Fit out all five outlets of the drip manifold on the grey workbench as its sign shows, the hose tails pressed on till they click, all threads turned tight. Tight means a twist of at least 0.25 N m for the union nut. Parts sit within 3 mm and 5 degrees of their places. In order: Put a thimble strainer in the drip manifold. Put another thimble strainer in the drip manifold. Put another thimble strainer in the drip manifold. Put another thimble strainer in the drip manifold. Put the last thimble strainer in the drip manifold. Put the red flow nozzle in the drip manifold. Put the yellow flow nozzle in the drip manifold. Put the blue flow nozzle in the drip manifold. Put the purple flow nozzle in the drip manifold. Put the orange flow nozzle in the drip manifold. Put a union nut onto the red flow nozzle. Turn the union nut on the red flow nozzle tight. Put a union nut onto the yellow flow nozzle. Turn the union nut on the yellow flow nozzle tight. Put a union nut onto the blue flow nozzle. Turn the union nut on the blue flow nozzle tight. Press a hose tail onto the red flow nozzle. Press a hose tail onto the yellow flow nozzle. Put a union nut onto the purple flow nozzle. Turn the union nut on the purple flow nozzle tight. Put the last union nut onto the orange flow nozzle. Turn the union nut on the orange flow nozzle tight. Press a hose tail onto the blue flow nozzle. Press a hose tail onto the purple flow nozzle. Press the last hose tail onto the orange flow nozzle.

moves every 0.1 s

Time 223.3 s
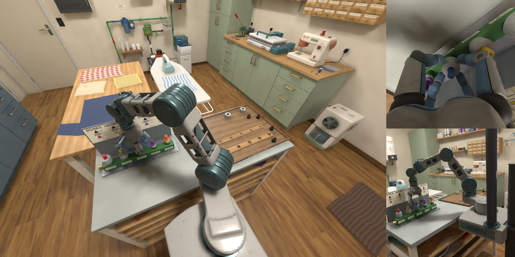C546 R427652364500600500446500584046t500467657i533500658m500533657r467500658e487561333 E477546

R500500500500443500500
R500500500500442500500
R500500500500442500500
R500500500500442500500
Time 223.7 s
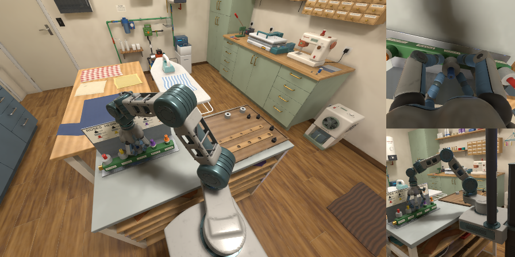C546 R427652364500600500401500517046t500467657i533500658m500533657r467500658e487562333 E477546

R500500500500442500500
R500500500500443500500
R500500500500443500500
R500500500500442500500e504504501
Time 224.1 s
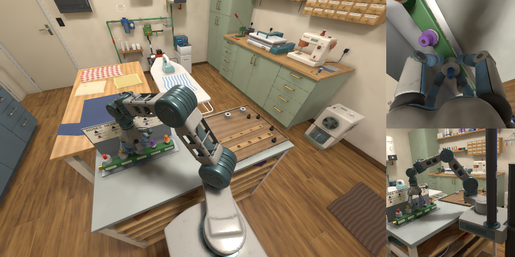C546 R427652364500600500421500439046t500467657i533500658m500533657r467500658e488562333 E477546

R500500500500442500500
R500500500500442500500t500504500i495500500m500495500r505500500
R500500500500442500500
R500500500500446500500t500504500i495500500m500495500r505500500
